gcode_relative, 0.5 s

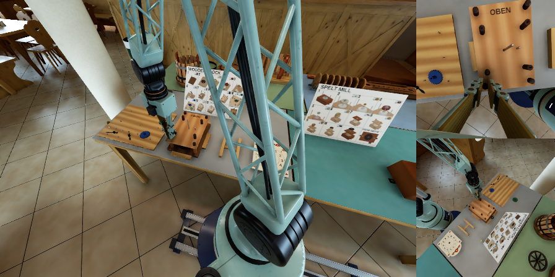R 580 104 113, 0 0 -100, -88 -48 0, 16. Base. Head -30 50. Camera 46 172 671, 55 -32 -77, -50 -87 0

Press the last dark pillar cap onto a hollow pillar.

G91 G1 X-0.1 Y0.1 Z-9.5 A0.0 B0.0 C0.0 S8.8
